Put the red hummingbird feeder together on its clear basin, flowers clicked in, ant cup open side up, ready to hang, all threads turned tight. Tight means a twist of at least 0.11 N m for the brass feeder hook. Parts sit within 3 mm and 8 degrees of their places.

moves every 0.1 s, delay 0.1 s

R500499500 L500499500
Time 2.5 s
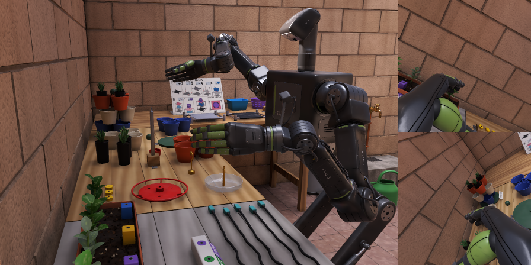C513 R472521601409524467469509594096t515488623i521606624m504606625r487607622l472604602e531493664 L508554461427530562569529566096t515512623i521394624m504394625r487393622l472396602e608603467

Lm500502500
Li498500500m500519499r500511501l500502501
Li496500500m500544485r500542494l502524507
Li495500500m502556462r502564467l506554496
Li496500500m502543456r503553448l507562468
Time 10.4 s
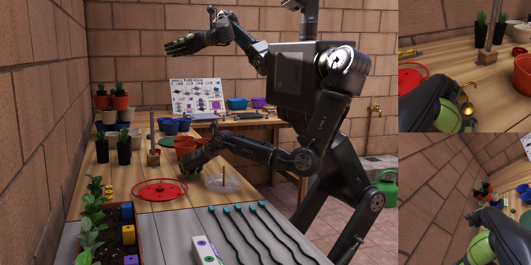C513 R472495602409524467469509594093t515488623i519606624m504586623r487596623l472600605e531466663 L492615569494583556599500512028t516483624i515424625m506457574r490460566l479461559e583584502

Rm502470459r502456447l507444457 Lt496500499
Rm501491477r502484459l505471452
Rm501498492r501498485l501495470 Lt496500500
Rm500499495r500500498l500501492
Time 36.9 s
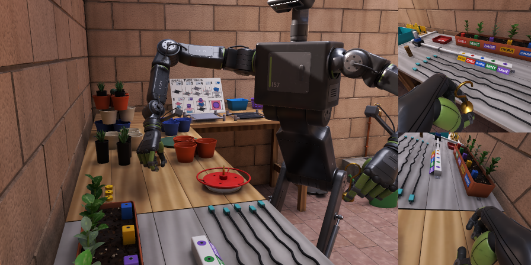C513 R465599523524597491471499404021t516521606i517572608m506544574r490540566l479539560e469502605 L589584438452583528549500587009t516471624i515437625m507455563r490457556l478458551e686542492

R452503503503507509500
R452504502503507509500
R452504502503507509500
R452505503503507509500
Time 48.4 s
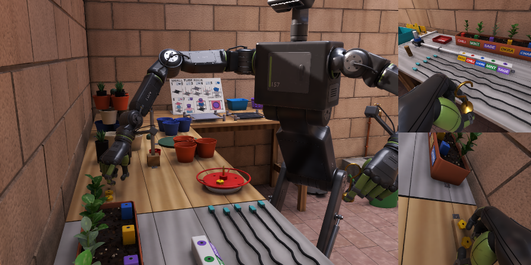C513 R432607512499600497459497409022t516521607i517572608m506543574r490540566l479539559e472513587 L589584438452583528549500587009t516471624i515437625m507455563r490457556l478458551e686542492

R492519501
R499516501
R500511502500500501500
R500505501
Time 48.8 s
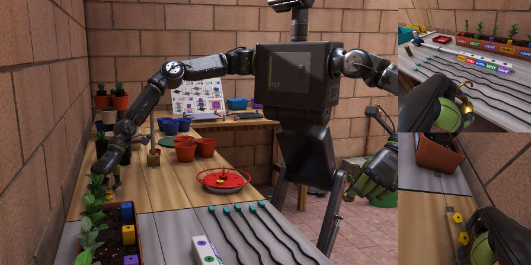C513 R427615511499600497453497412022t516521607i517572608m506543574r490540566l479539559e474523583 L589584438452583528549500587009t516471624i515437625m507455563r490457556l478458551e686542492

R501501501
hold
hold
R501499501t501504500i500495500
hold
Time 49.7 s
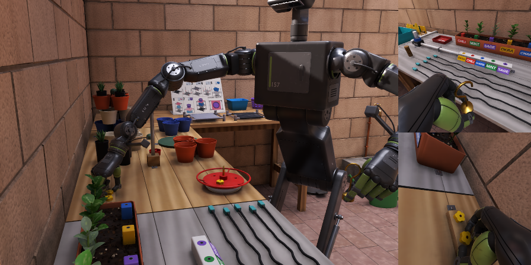C513 R427616511498600498453497412015t517525606i517567608m506543574r490540566l479539559e474523583 L589584438452583528549500587009t516471624i515437625m507455563r490457556l478458551e686542492

Rt500503500
Rt500504500
R500498501t500500499i500498500
R500495501t500501499i501495499m500500498r500501498l500500499
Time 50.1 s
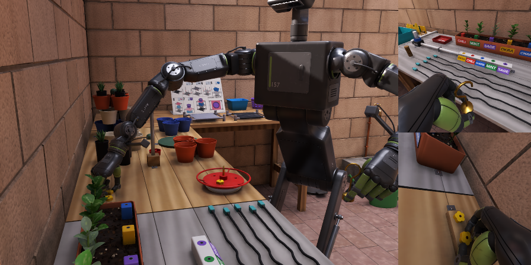C513 R427616511498600497453497412011t517529607i517566608m506543574r490540566l479539559e474523583 L589584438452583528549500587009t516471624i515437625m507455563r490457556l478458551e686542492

R501488501m500500497r500500497l500500497
R504481503500499500500t501503499i501495498m500500497
R518477509500494500500t501503499i501495498m500500497r500500497
R532476516500488500500t500504499m500500497r500500497l501501498
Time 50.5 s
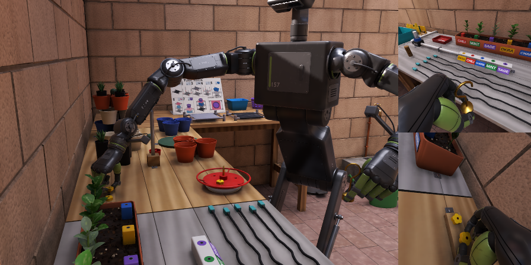C513 R428612512498600498453497412011t517528606i518564608m506543572r490540564l478540557e473518584 L589584438452583528549500587009t516471624i515437625m507455563r490457556l478458551e686542492

R542478521500484500500i501494498m500500497l501501498
R546480523500483500500i501493498m500500497r500500497l501501498e493476536
R547481523500482500500t500505498i501493497m500500497l500500498e495482539
R547481523500482500500t500506497i501492496m500500497r500501497l500500498e497487540
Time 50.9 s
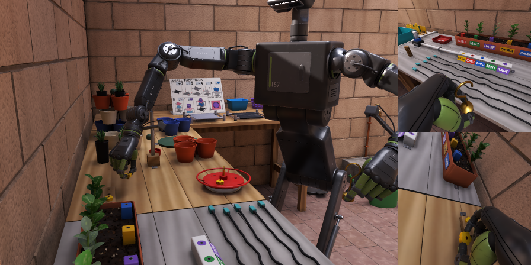C513 R444603520499600497472497404010t518528606i518564608m506544568r490540561l479540555e470504596 L589584438452583528549500587009t516471624i515437625m507455563r490457556l478458551e686542492

R548482524501482500500m500500497l500500498e498493537
R548484524501482500500m500500497r500501498l500501498e500495537
R549485524500482499500m500501498r500501498e501500536
R550489525500482499500e502508537
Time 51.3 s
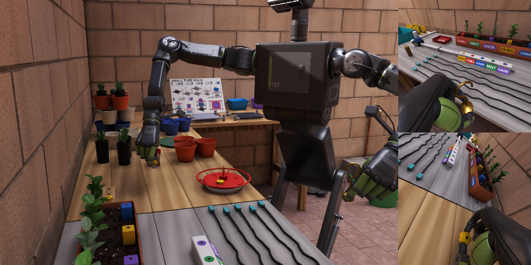C513 R466595531499600497502497400010t518529606i517564608m506544564r490541558l478541552e469498616 L589584438452583528549500587009t516471624i515437625m507455563r490457556l478458551e686542492

R550492525500482500500e502517537
R550495525501482500500m500501499r500501499e503522535
R549497525501482500500e504521530
R550501524501482500500e504521523
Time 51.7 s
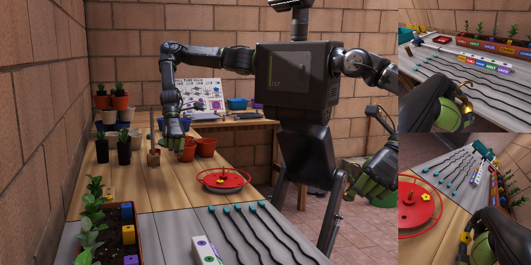C513 R488592542500600497528497404011t518529606i517564608m506545563r490542556l478541551e471506631 L589584438452583528549500587009t516471624i515437625m507455563r490457556l478458551e686542492

R551500519500482500500t500505498r499501499e502518515
R552500513500482499500t499502499i501495498e500515500
R552499500500481499500t499501499m500499501r500500501e495513481 Le501502500
R551500486500481500500m500499502l500500501e491512462
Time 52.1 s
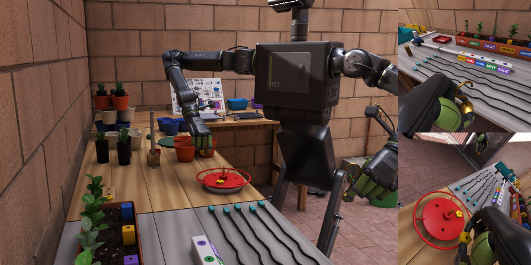C513 R507592548501600497550497414011t518529606i517564608m506545563r490543556l478541551e472511634 L589584438452583528549500587009t516471624i515437625m507455563r490457556l478458551e686542492

R549503477501482500500r500500502
R544509476501482499500m500500502l501499501
R532523485500484499500r500500501l501499501
R519535496499487500500t500502499
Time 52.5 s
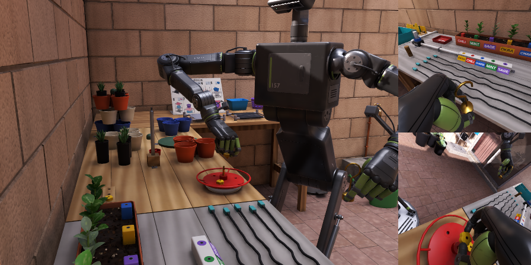C513 R528594540501600499572498431011t517528606i518564608m506544565r490542558l478541552e468516613 L589584438452583528549500587009t516471624i515437625m507455563r490457556l478458551e686543491

R508534502499492500500t500503499i501494497e503516482
R502525503t500504499i501493497m500500499r500500499l500501499e503512490
R500513502t500505498i501492496m500500498r500501498e501506497
hold
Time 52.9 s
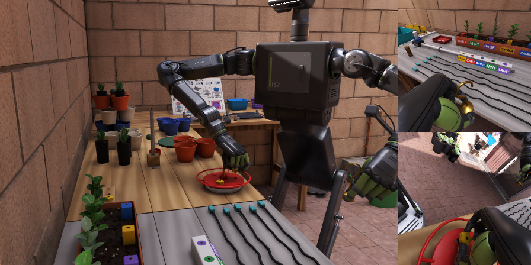C513 R533608539502600499581498441011t517528607i518564608m506544565r490542558l478541552e470524603 L589584438452583528549500587009t516471624i515437625m507455563r490457556l478458551e686542492

Rl500501499
Rt499504498i501494497m500501499
Rt500502499i501495498
Rm500500501r500499501l501499501
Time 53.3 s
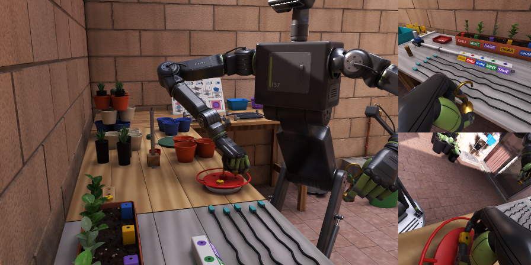C513 R533608539502600498581498441011t517529607i517564608m506545563r490543556l478542551e470523603 L589584438452583528549500587009t516471624i515437625m507455563r490457556l478458551e686542492

Rm500499502
R499500501r500499502
hold
hold
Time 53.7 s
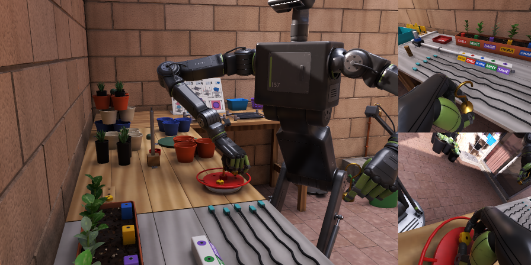C513 R533608539502600498581498441011t518528607i518564608m506544565r490542558l479541552e470523603 L589584438452583528549500587009t516471624i515437625m507455563r490457556l478458551e686542492

R500499502
hold
R500501500
R501506498
R502509498
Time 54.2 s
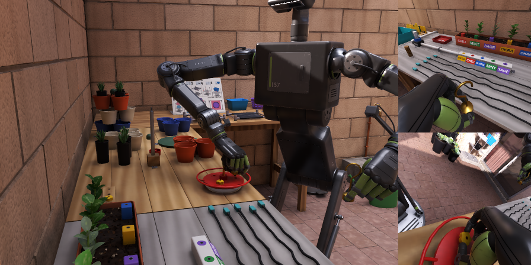C513 R533609539502600498581498441011t518528607i518564608m506544565r490542558l479541552e470524602 L589584438452583528549500587009t516471624i515437625m507455563r490457556l478458551e686542492

R501509500
R500506501
hold
Rt499502499m500500501l500500501
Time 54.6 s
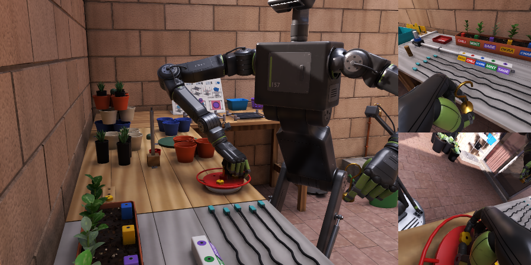C513 R534612538502600498581498441011t518528606i518564608m506544565r490542558l479541552e470526601 L589584438452583528549500587009t516471624i515437625m507455563r490457556l478458551e686542492

Rt499503499i501494497m500501500r499500499l500501500
Rt499504498i501493496m500500499r499501498l500500499
Rt500502499i501496498m500500499r500500499l500500499
R500500501t501500500i500500501m500499500r501500501l500499500
R500499501t500498500i500502500
Rt499495502i499504500r500500501
R500496501t499492501i499508499m500500503r500500502l501500502
R500489501t499494500m500500506r500499504l500500503
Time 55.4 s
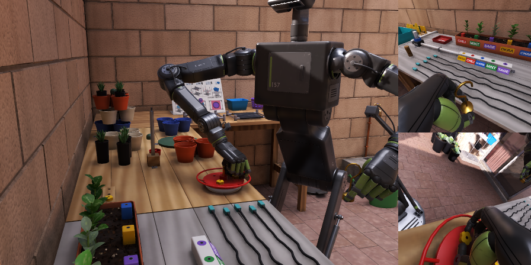C513 R534612538502600498581498441013t518527607i517566608m506544565r491542558l478541552e470526601 L589584438452583528549500587009t516471624i515437625m507455563r490457556l478458551e686542492

R504487499498500497500t500498499i500503500m500500506r500499505l500499503
R509490495495500493500m500500506r499499504e500499501
R511495493494500492500i500499500r499499503l500500502e501503498
R509501494495500493500m500500503l500500502
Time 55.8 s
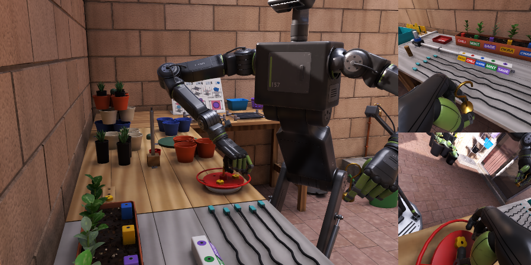C513 R536608537507600495580492441021t517522607i517572608m506544571r490541563l478540556e470525602 L589584438452583528549500587009t516471624i515437625m507455563r490457556l478458551e686542492

R506505497496500495500r500500502
R503507499l500500502
R500509501
R500513501l501500501
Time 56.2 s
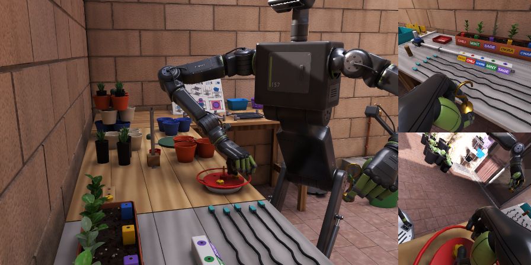C513 R539609535514599490580483442020t517523605i517572608m506544574r490541566l478540558e470528602 L589584438452583528549500587009t516471624i515437625m507455563r490457556l478458551e686542492

R501514501t499499502
Rl501499501
R502513501t498498503
Rt498497504
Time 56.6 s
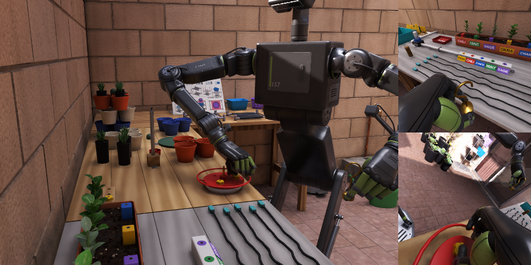C513 R538610535512599490580484441018t518524603i517572608m506544574r490541566l479540559e471528602 L589583439451583527549500587009t516471624i515437625m507455563r490457556l478458551e686542492

hold
R503507501t497495506i500501500
R503497501t497494506
R501481501t497494506
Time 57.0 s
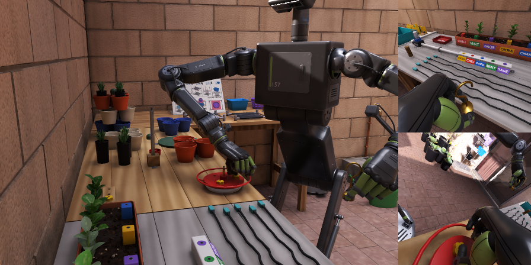C513 R538609535512599491580485442019t517524605i517572608m506544574r490541566l479539559e470527602 L589584439451583527549500587009t516471624i515437625m507455563r490457556l478458551e686542492

R499462500t497494503
R495450500t500500499e495474514
R489447499500502500500t502502497
R478456495500506500500t502503497
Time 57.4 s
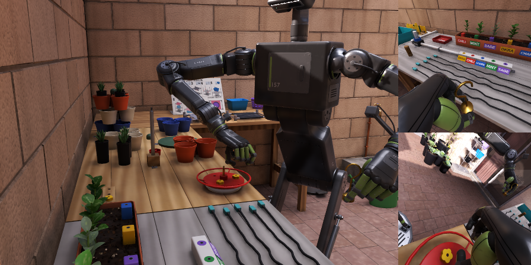C513 R537596534513599490580483442025t515518610i517572608m506544574r490541566l479539559e469520606 L589584438452583528549500587009t516471624i515437625m507455563r490457556l478458551e686542492

R464471490501512500500
R453485487501516501500
R448494486501518501500
R447498486502519501500
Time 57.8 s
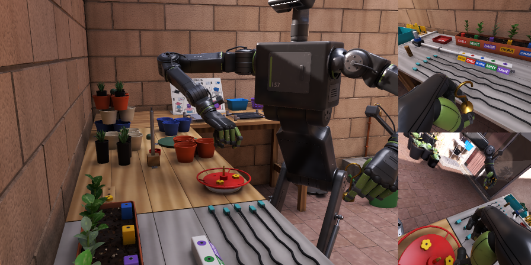C513 R523583530511599489569484430022t517521607i517572608m506544574r490541566l479539559e468513614 L589584438452583528549500587009t516471624i515437625m507455563r490457556l478458551e686542492

R447499485502520501500
R448499485501519501500e499493501
R448499485501519501500e499494497
R448498485502519501500
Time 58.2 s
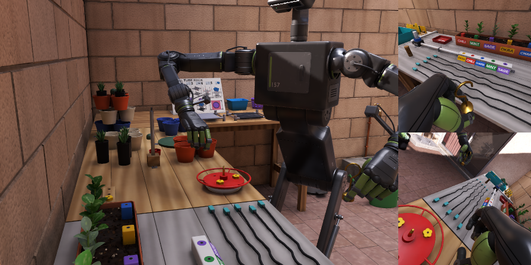C513 R497582522506599489543487411022t517521607i517572608m506544574r490541566l479539559e468511617 L589584438452583528549500587009t516471624i515437625m507455563r490457556l478458551e686542492

R448499485502519501500
R449500485501519501500
R449503485501520501500
R452507486502519501500
